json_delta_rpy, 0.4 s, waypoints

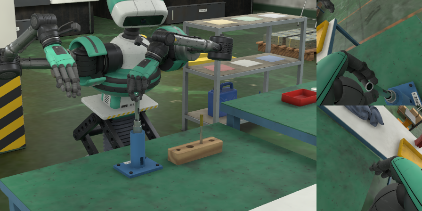R 407 -469 1102, 0 0 -100, 100 0 0, 96, tips 15 -12 123, 21 106 124, 4 106 125, -13 107 122, -28 104 102. L 400 -204 1025, -4 -3 -100, -18 98 -2, 8, tips 15 -34 124, 24 -56 126, 5 -59 125, -10 -42 56, -22 -42 51. Camera 1819 -1198 1534, -76 58 -30, 61 79 0

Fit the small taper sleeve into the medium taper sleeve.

{"right": {"position": {"x": -0.4, "y": 0.0, "z": 0.0}}, "left": {"position": {"x": 0.2, "y": -0.5, "z": -35.6}, "grip": 0.00, "thumb": {"thumb_x": 0.9, "thumb_y": -11.5, "thumb_z": -3.7}, "index": {"index_x": -1.3, "index_y": 6.9, "index_z": -2.6}, "middle": {"middle_x": 0.0, "middle_y": 5.6, "middle_z": -2.5}, "ring": {"ring_x": -0.5, "ring_y": 0.5, "ring_z": 0.7}, "little": {"little_x": 0.4, "little_y": 0.0, "little_z": -0.1}}}
